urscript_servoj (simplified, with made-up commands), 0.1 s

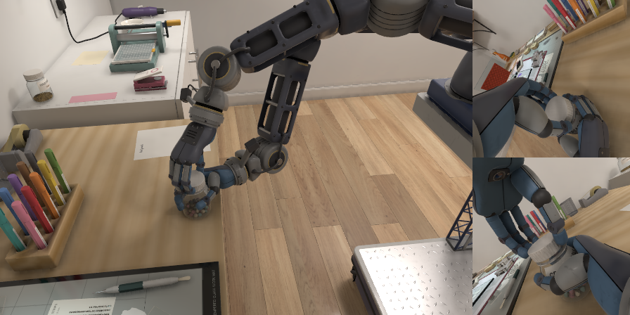R joints 16 82 24 86 141 60 -104, 859 4 47, 42 90 -10, 91 -42 0, 30, tips 14 18 102, 18 62 104, 4 59 104, -10 63 101. L joints -45 76 -54 62 19 46 69, 854 -20 91, 1 1 -100, -61 -79 -2, 43, tips 13 -10 104, 18 -65 106, 3 -66 105, -11 -62 103. Torso joints 530. Camera 788 481 527, -4 -79 -62, -100 8 -4
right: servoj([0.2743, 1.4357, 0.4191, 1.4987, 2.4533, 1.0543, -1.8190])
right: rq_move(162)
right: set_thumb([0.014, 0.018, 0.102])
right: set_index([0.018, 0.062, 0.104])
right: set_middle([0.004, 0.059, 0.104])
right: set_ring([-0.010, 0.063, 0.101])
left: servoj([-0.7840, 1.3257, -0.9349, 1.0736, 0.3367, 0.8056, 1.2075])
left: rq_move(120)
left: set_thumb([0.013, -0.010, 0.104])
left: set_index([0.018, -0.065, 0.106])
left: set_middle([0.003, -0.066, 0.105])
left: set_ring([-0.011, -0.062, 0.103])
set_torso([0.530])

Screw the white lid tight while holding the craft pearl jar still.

right: servoj([0.2755, 1.4369, 0.4186, 1.5003, 2.4539, 1.0542, -1.8181])
right: rq_move(209)
right: set_thumb([0.016, 0.050, 0.091])
right: set_index([0.017, 0.040, 0.098])
right: set_middle([0.004, 0.049, 0.099])
right: set_ring([-0.010, 0.056, 0.100])
left: servoj([-0.7789, 1.2392, -0.8399, 1.2214, 0.3129, 0.5673, 0.9810])
left: rq_move(167)
left: set_thumb([0.017, -0.054, 0.088])
left: set_index([0.017, -0.038, 0.097])
left: set_middle([0.004, -0.050, 0.100])
left: set_ring([-0.011, -0.059, 0.103])
